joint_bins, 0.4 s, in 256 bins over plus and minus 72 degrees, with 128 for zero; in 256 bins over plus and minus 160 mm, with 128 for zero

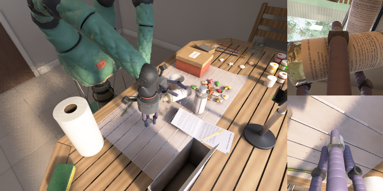R joints 1 58 11 64 -27 50 -43, 661 -169 51, 0 0 -100, 86 -50 0, 28. L joints -9 62 35 76 6 -83 -164, 698 1 97, 100 -5 1, 4 80 -60, 69. Torso joints 199. Camera 956 -482 624, -51 50 -70, 75 66 -6

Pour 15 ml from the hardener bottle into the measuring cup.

128 128 128 128 128 128 128 0 128 128 128 128 128 128 128 148 128
